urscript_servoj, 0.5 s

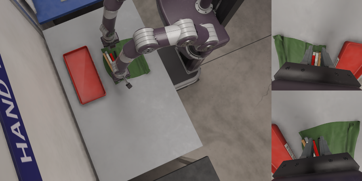R joints -14 50 23 90 -1 16 -74, 443 -93 58, 0 0 -100, -100 3 0, 25. L joints -9 47 27 85 0 22 -82, 464 124 74, -1 0 -100, 100 0 -1, 30. Torso joints 795. Base. Camera 524 512 1462, -7 -21 -98, -92 39 -1
servoj([-0.2485, 0.8720, 0.4079, 1.5790, -0.0091, 0.2782, -1.2844]) # right
rq_move(188) # right
servoj([-0.1553, 0.8227, 0.4634, 1.4844, 0.0079, 0.3777, -1.4269]) # left
rq_move(174) # left
set_torso([0.795])
set_base([0.000, 0.000, 0.0000])

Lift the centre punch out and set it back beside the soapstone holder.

servoj([-0.3215, 0.9369, 0.4144, 1.5286, 0.0117, 0.2531, -1.1977]) # right
rq_move(191) # right
servoj([-0.1032, 0.8784, 0.4220, 1.4034, 0.0033, 0.4425, -1.4744]) # left
